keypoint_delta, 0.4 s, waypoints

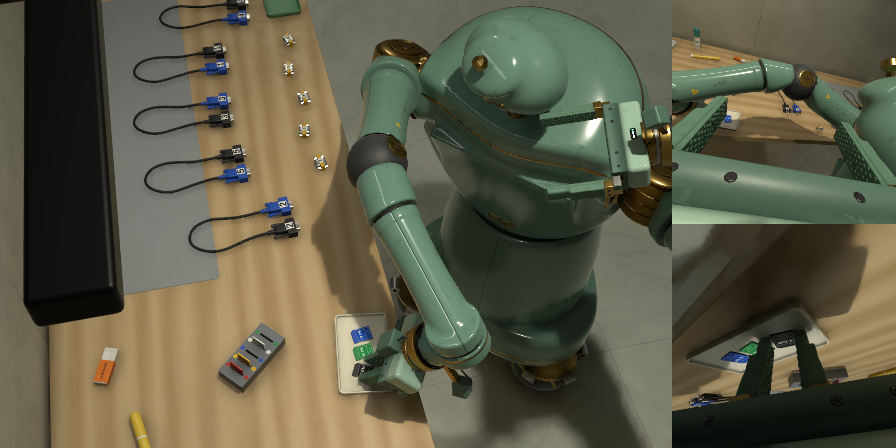R 49 1222 616, -55 82 17, -30 0 -95, 23. L 293 912 784, -95 29 7, 3 -12 99, 110. Camera 1241, 0 81 59, 100 0 0

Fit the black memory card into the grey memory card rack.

R499494500499500495501499504 L500500500
